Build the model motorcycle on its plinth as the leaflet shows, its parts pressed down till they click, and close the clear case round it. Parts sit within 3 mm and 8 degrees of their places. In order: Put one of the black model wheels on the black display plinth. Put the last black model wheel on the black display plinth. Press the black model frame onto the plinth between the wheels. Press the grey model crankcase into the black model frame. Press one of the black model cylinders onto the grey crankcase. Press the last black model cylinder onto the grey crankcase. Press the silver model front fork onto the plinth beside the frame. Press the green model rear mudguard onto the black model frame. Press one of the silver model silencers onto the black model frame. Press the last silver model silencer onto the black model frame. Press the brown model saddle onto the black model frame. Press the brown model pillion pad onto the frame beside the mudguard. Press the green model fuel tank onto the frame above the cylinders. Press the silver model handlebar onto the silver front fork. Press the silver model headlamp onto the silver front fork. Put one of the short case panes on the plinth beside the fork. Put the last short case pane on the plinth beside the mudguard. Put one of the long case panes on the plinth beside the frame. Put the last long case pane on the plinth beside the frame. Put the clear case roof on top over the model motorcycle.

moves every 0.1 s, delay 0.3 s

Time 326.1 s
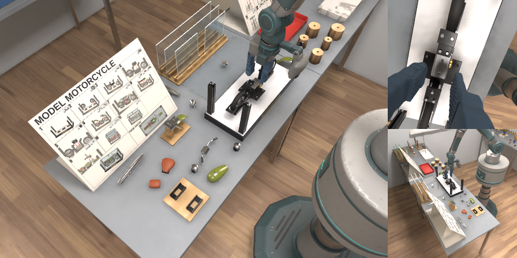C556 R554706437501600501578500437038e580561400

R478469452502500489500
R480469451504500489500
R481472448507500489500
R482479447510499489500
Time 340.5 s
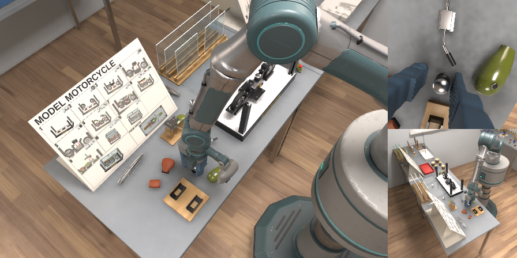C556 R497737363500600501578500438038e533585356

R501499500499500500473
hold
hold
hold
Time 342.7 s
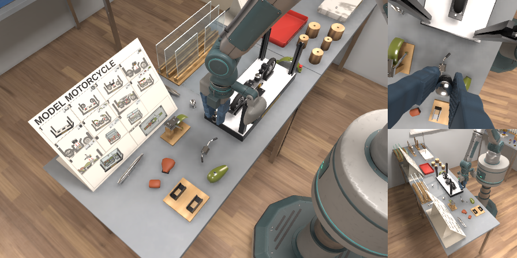C556 R515696389499600499578500438021e563553367

R538501551
R537509550
R537515550
R536517548
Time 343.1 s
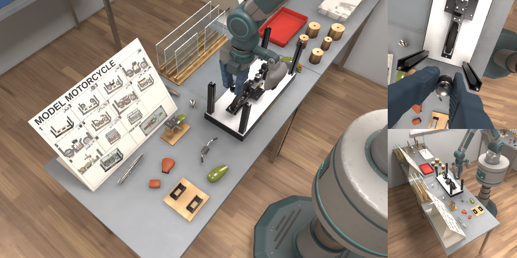C556 R529686409499600500578500437021e576547374

R530521540
R523525530
R513528517501500500500
R506526506
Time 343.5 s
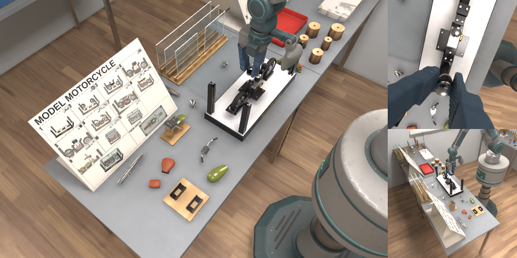C556 R545692431500600499578500437021e582551388

R501516500
hold
R500499499
hold
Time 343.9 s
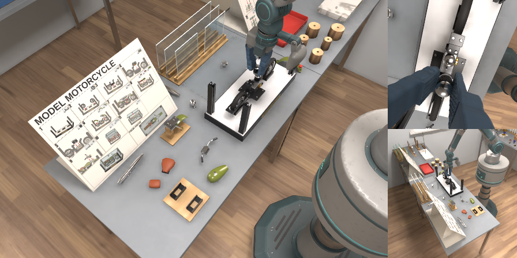C556 R551703439500600500578500437021e581558398

hold
hold
R500499498
R499499498
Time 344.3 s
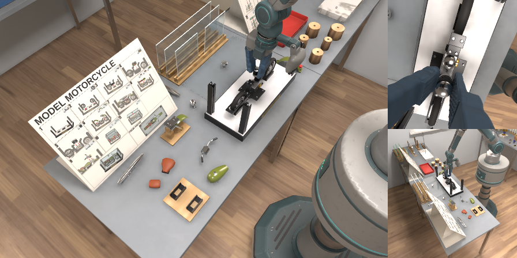C556 R551704439500600500578500437021e581559398

hold
hold
hold
R500509498
R500520497
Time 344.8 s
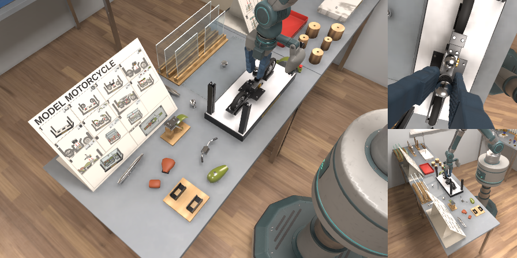C556 R551705439500600500578500437021e580559398

R500523498
R500519499
R500513499
R500510498
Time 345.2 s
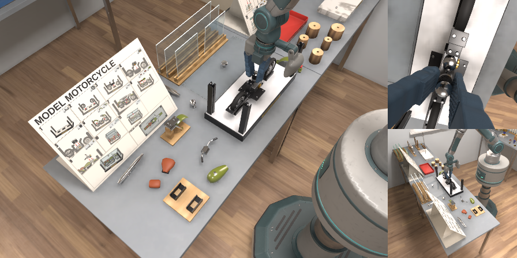C556 R551710439500600500578500437021e579562401

R500508499
R501508499
hold
hold
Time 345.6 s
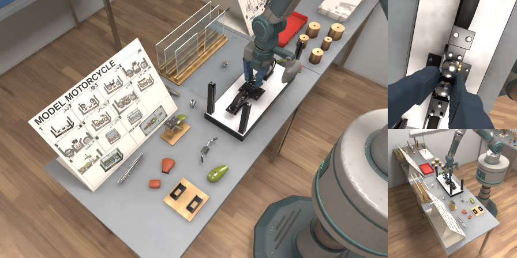C556 R551716439500600500578500437021e576567404

R500502499
R500500499
R500499499
R500498499
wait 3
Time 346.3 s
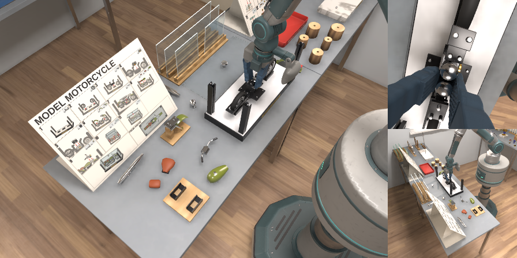C556 R551717439500600500578500437021e576568404

hold
R500499499500500500514
R500499499500500500509
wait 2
R500499499
R502499498
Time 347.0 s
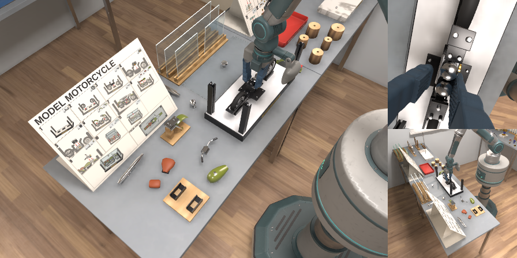C556 R551717439500600500578500437035e576568404

R503497496
R503489496
R501479498
R498465498
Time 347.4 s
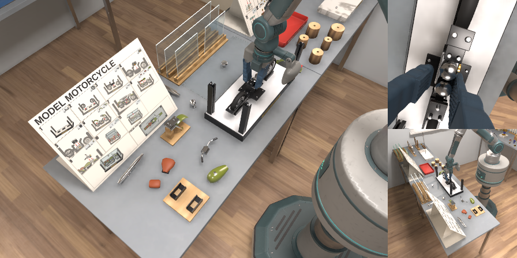C556 R551717439500600500578500437030e576568404

R493457495500500500519
R484461489
R473470483
R462474479
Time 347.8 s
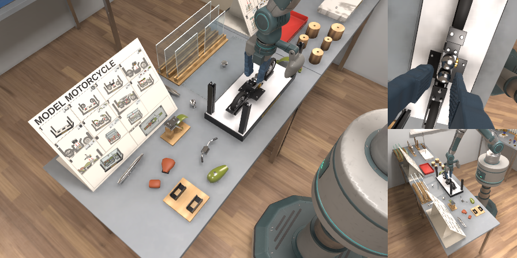C556 R551706438500600500578501437030e579562400

R456474475
R453473472
R452473471
R449478471
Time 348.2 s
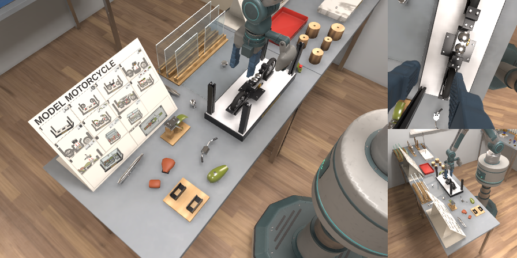C556 R538693431500600501578500437049e578554389

R448486470
R448500470
R450512470
R452523471
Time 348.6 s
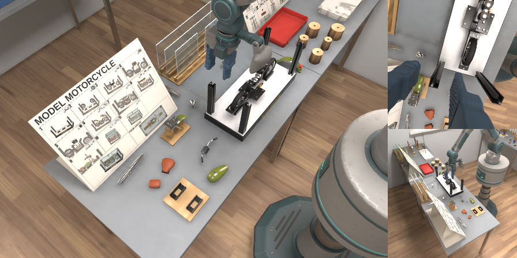C556 R516683418500600501578500437049e572552379

R454529473
R456530474
R459530476
R469535482500500501500
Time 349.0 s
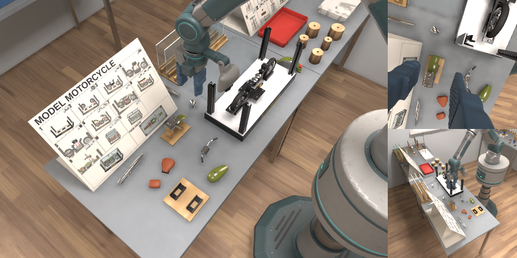C556 R495689406501600500578500437049e559559374

R480541489
R491539495
R498530498
R502516500
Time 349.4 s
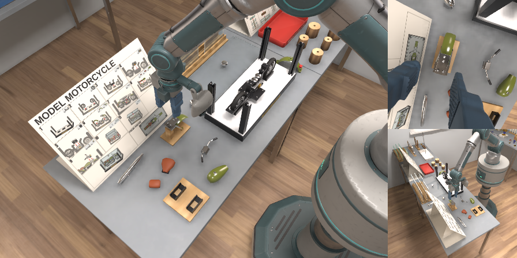C556 R479704397501600500578499437049e545573371

hold
hold
hold
hold
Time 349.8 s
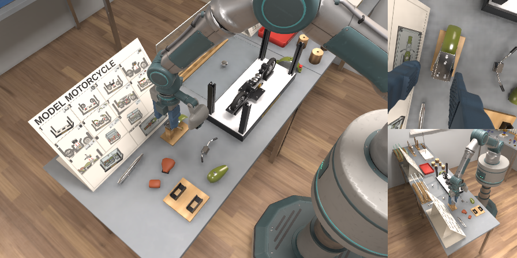C556 R477715396500600500578500437049e539582372

hold
R502499501
hold
R502498501
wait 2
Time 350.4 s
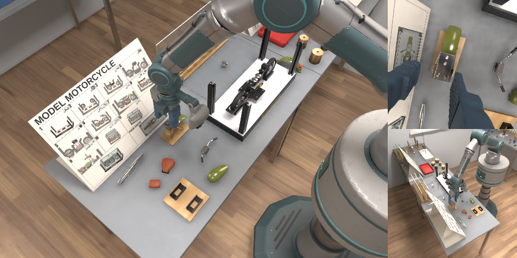C556 R477715396500600500578500437049e539582372

hold
R502508499
R502517497
R502522497
R501520499
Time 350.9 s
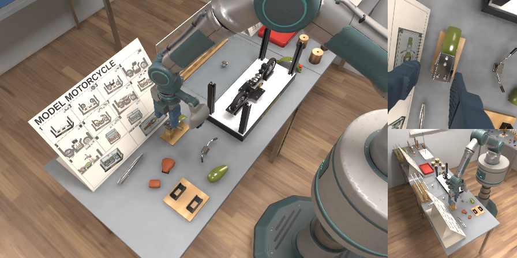C556 R477715396500600500578500437049e539582372

R500513502
R499506503
R499501502
hold
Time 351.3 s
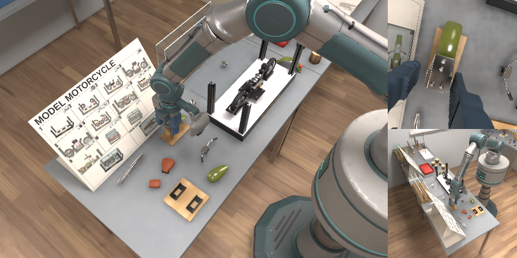C556 R477724395500600500578500437049e536588372

hold
R501498500500500500473
hold
hold
hold
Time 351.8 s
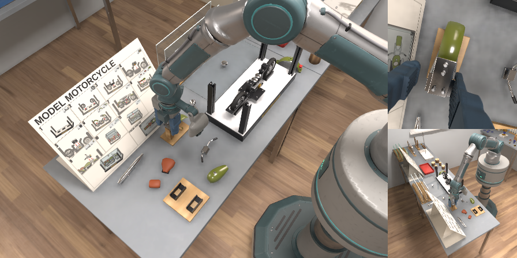C556 R477725396500600500578500437049e536590373

hold
hold
R501485500
R501470500
R501455500
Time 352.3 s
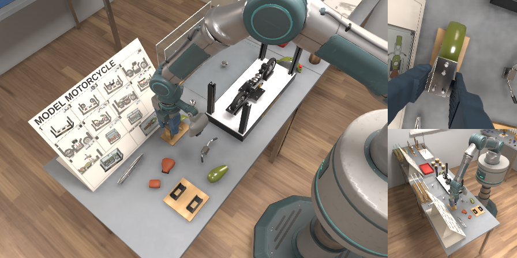C556 R477725396500600500578500437032e536590373

R502446500
R502439501
R504438502
R510440507
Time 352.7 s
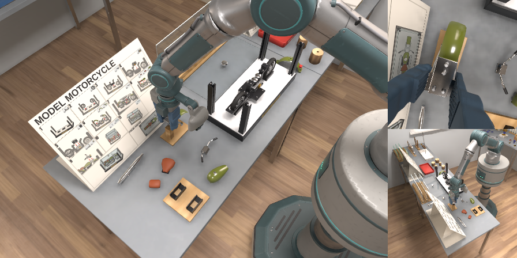C556 R477715396500600500578500437032e539582372

R518444512
R529455518
R539468524
R546478529
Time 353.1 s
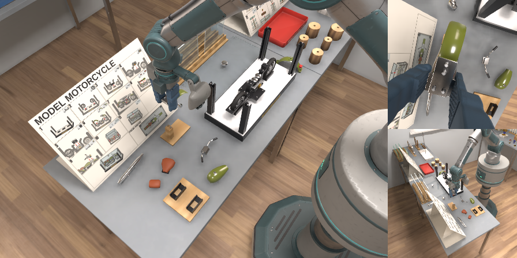C556 R478689397500600500578500437032e549567369

R550484532
R552490532500499499500
R552496532
R552503533500500499500
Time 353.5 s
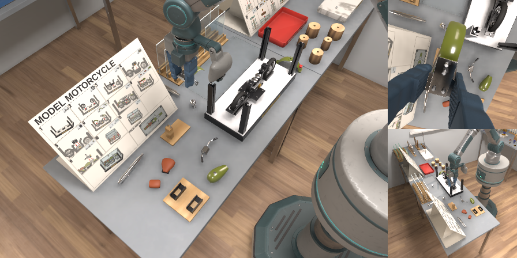C556 R493674407500600500578500437032e563555371

R552509533
R551512532500500499500
R551513531
R551514531
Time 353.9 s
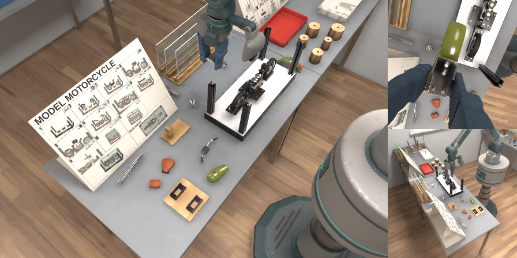C556 R515673421500600499578500438032e575549376

R551515531500499499500
R550516532
R548518531
R543520526
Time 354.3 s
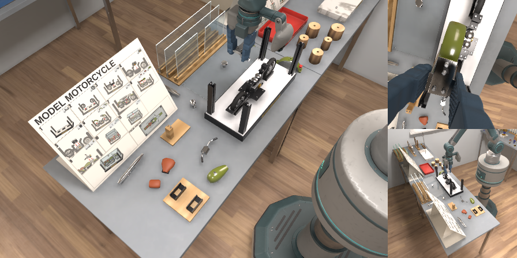C556 R537679435500600499578499438032e583549384

R535522521
R521524512
R508523504501500499500
R501514500
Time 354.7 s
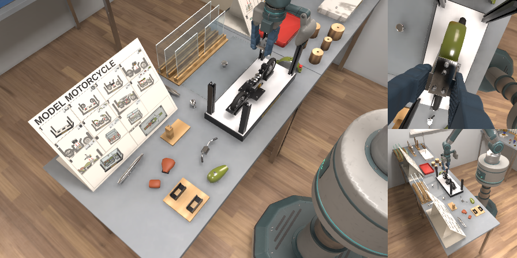C556 R557686448500600498579498438032e590552394

R500504499
hold
hold
hold
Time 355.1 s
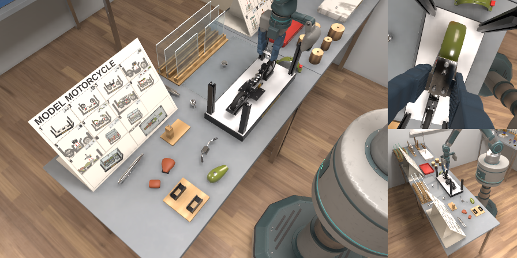C556 R563696451502600498579498438032e590557401

hold
R499499498
hold
hold
R500498498
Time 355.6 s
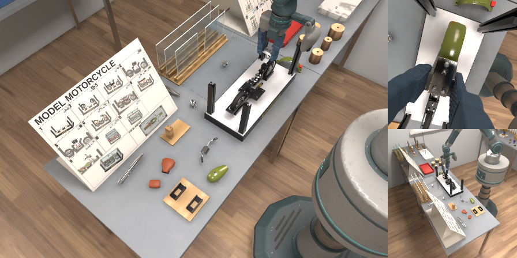C556 R563696451501600499579498438032e590557401

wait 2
R500510498
R500521497501499501500
R500525498
R501522498
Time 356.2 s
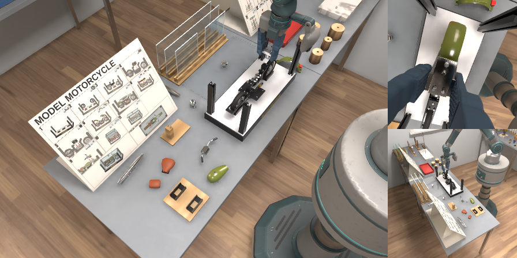C556 R563696451501600499579498438032e590556401

R501516498
R500510498
R500508498
R500508498
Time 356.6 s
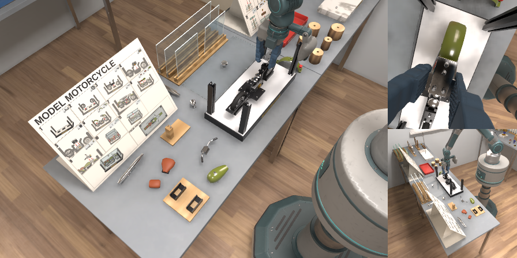C556 R563706451501600499579499439032e587562405

hold
R500503498
hold
hold
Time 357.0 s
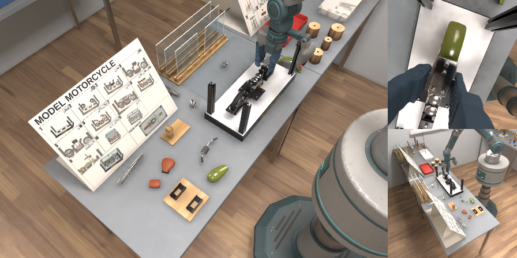C556 R563710451500600500579500439032e586564407

R500501498
R500500498
R500499499
R500498499
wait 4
R500499499500500500515
R500499499500500500512
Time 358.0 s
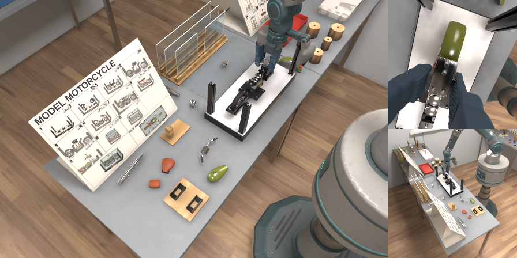C556 R563710451501600500579500439032e586564407

hold
hold
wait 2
R500499499
R502499497
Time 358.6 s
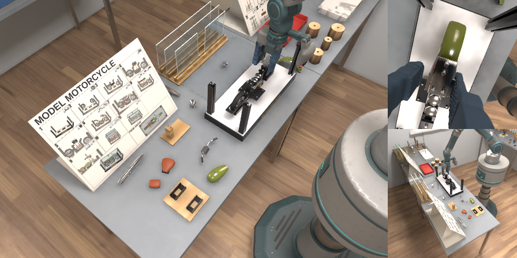C556 R563710451501600500579500439044e586564407

R504497496
R503490496
R501480497
R500470498499501500500
R501465499499502501496
R502470500497506503500
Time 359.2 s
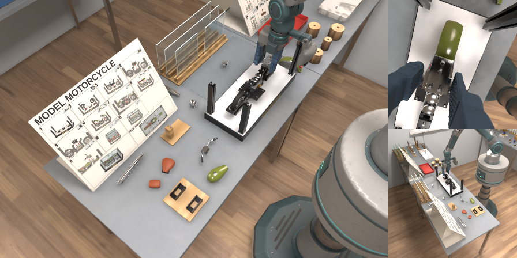C556 R564708450500600500579500439044e587563406

R503480499495513506500
R504485501493521511500
R506484504492528515500
R508483511492533516500
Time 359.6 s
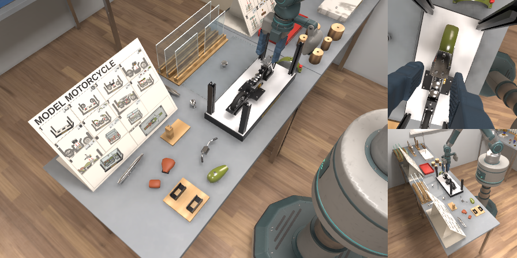C556 R564696450498600498576500436042e591555400

R510484516494534516500
R515484523496535515500
R521483527497536514500
R529486532498536512500
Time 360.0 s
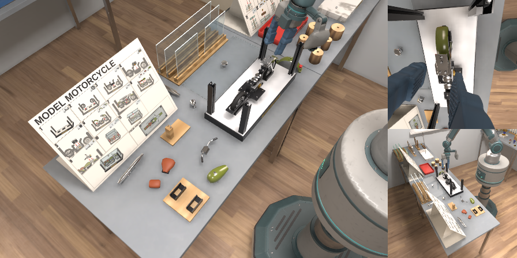C556 R567689452477597492546504411040e601553401

R535492533499536510500
R537504530500533508500
R536517524501528506500
R528531516501520504500
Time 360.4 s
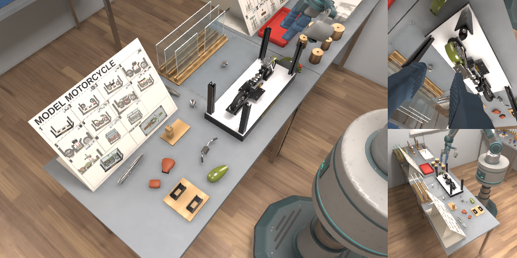C556 R575683465456590506493503400040e613551402

R518541509500513502500
R509547503500507500500
R503548500
R501547498
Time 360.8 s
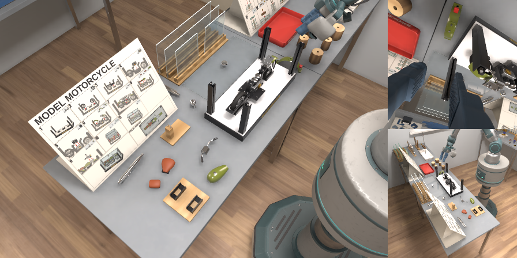C556 R590690476454585525453500412040e621556408

R500545498501500500500
R500537498
R499527498
R500514497
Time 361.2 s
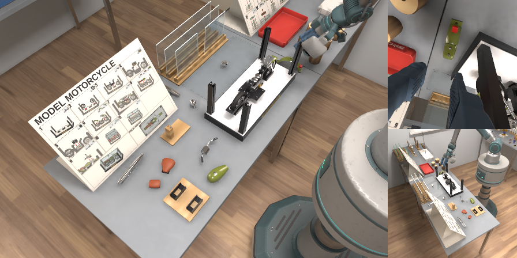C556 R593710478455585527448500415040e622569421

hold
hold
hold
R495507502500497500500
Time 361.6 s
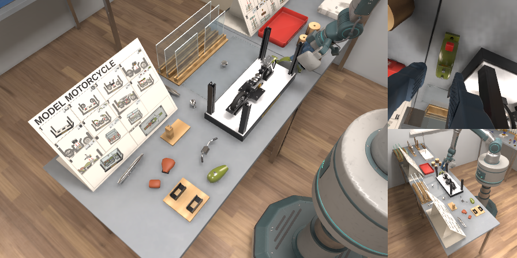C556 R593723477455585528448500415040e622579427

R491515504500495500500
R490518505
R492515505
R495510504
